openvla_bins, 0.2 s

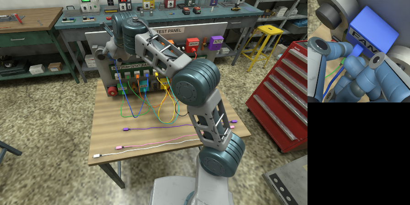R -176 -218 685, -34 10 94, 94 1 34, 0, tips 0 -26 158, -23 0 98, 0 -15 133, 1 0 149. Base. Head 9 50. Camera 698, 0 -65 -76

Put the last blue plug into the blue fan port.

128 128 128 128 128 128 0 128 122 131 128 128 128 128 128 128 123 128 132 128 128 128 128 128
